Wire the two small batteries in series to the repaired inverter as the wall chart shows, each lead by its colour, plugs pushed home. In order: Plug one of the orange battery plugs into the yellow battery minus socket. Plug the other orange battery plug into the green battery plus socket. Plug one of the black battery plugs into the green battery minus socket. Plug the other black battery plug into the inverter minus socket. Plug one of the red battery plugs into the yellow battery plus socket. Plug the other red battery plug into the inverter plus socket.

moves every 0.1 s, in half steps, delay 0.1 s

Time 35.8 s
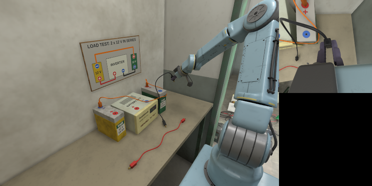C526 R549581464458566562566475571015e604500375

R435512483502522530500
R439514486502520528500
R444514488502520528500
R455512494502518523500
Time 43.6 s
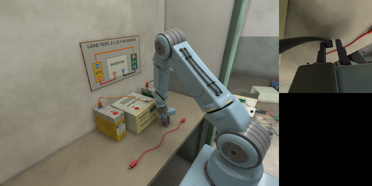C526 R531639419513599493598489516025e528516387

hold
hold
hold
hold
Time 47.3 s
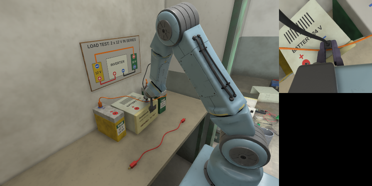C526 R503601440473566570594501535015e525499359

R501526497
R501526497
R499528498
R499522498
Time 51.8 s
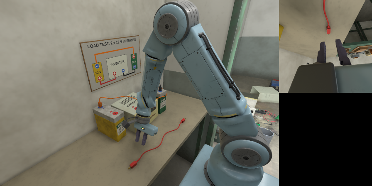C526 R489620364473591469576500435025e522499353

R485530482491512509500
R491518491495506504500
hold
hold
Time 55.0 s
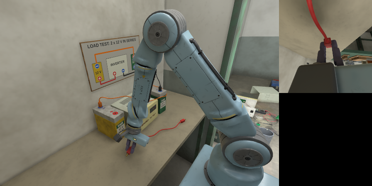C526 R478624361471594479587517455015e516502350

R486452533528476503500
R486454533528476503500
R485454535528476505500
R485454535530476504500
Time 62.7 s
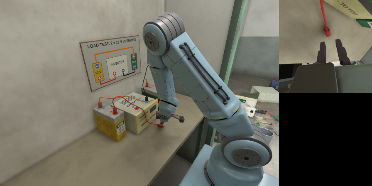C526 R524626407493589545511456589025e516505357

hold
R499514507497498497500
R499530513490496493500
R497542519488496492500
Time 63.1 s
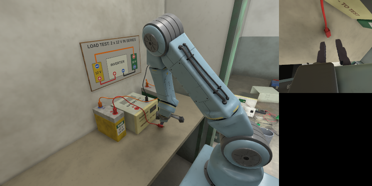C526 R524628408494590543510458590025e515506358

R497546519490496493500
R498542516494496496500
R499534513
R499524507
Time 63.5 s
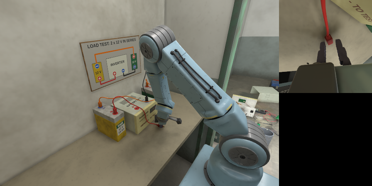C526 R524638412496593537505463593025e513512368

R497514503500500500500
R501506502
hold
hold
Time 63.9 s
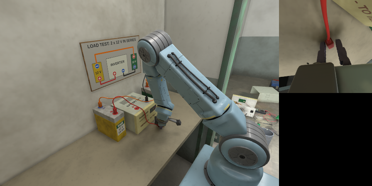C526 R524640413496593537505463593025e511516371

hold
R500500500500500500475
hold
hold
hold
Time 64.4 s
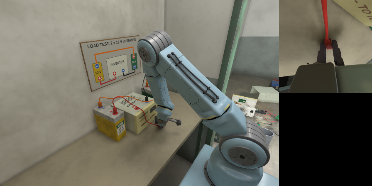C526 R524640413496593537505463593016e511516371

hold
hold
R501494502499504503500
R506480504498510505500
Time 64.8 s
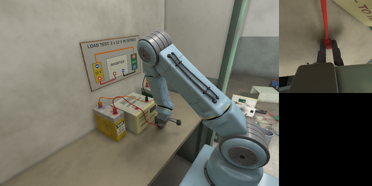C526 R524640413496593537506463593015e511516371

R512458512498516510500
R519434518498522516500
R521418521500524520500
R518406520501524522500
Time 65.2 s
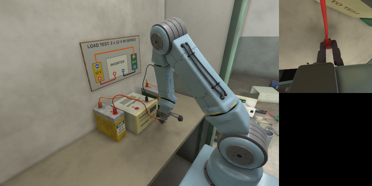C526 R527629416493593536522466591015e522507371

R509404520502522523500
R499402518503520525500
R486404513504516529500
R470410507505514531500
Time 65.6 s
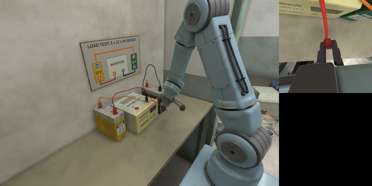C526 R528608420482590540542470586015e547492364

R455422503506512532500
R439436497507508534500e532486468
R427452494508504536500e505492478
R419470491508502536500e490500493
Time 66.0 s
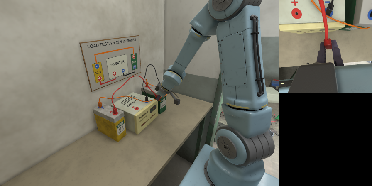C526 R517592420464581546555478581015e562486355

R419484491508500536500e481506511
R419494491508498536500
R423504495506496537500
R432514500506494537500
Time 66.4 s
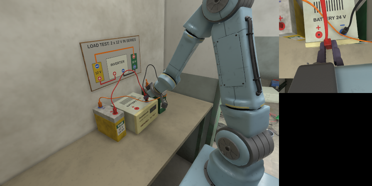C526 R500589418444566550559489580015e558487356

R444518503503494531500
R460518503503496525500
R477512502503498516500
R492506501
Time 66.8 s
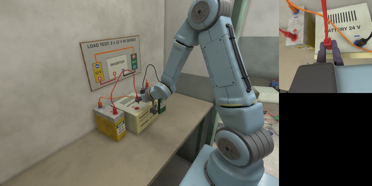C526 R489593418430552549557499582015e552493368

R498500501501498502500
hold
hold
hold
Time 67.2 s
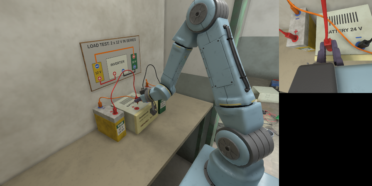C526 R489593419428550549556500583015e552494370

R496512502502500505500
R495524504505500511500
R494532505505500511500
R495532504507502510500
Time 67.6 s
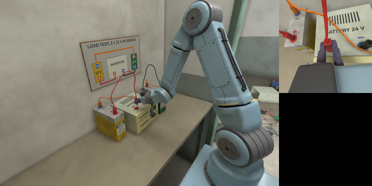C526 R488596419426545550556501583015e550497374

R496530502
R498530501
R500526500
R500526500
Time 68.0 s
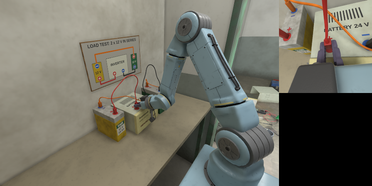C526 R487602420425541552557500582015e547503382

R500524500
R500526500497500499500
R500520500
R500518500
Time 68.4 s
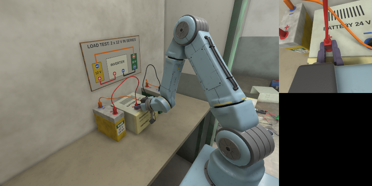C526 R487604420424539552557500582015e545505385

R500508500
R500498500
R500496500
hold
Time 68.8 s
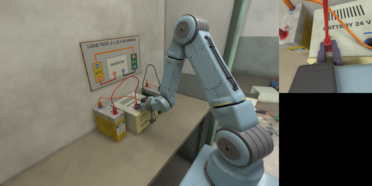C526 R487604420425541552557500582015e546505385

hold
hold
R500496500500500500525
hold
hold
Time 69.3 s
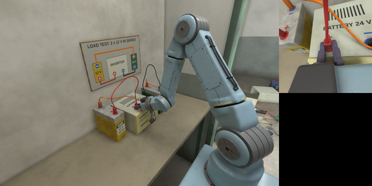C526 R487604420425541552557501582018e546504384

hold
hold
hold
R505500496497500499500
R511498491496500495500
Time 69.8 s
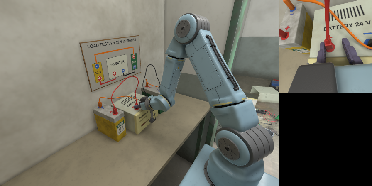C526 R487603420425541552557501582040e546504384

R519492483493500490500
R525488473490500483500
R533484467485500476500
R535482462481498472500
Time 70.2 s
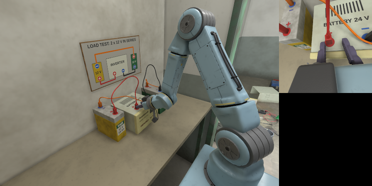C526 R491602416428549549557501582040e548499378

R535482462479498468500
R533482461479500468500
R531482462480500470500
R529482463481500472500
